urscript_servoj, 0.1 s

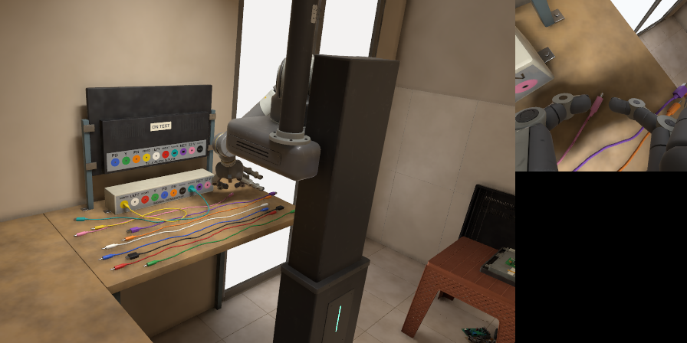R joints 54 87 43 103 60 -69 42, 602 -241 41, 35 -44 -82, -62 -77 15, 24, tips 0 -27 160, 30 125 157, 0 21 160, -30 125 157. Torso joints 983. Base. Camera -623 775 675, 69 -65 -33, -66 -74 8
servoj([0.9491, 1.5184, 0.7452, 1.7922, 1.0404, -1.2072, 0.7348])
rq_move(214)
set_thumb([0.000, -0.027, 0.160])
set_index([0.030, 0.125, 0.157])
set_middle([0.000, 0.021, 0.160])
set_ring([-0.030, 0.125, 0.157])
set_torso([0.983])
set_base([0.000, 0.000, 0.0000])

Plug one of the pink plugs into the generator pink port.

servoj([0.9194, 1.5130, 0.7627, 1.8791, 1.0782, -1.4101, 0.9572])
rq_move(219)
set_thumb([0.000, -0.024, 0.159])
set_index([0.030, 0.124, 0.157])
set_ring([-0.030, 0.125, 0.156])
set_base([0.000, 0.000, -0.0006])
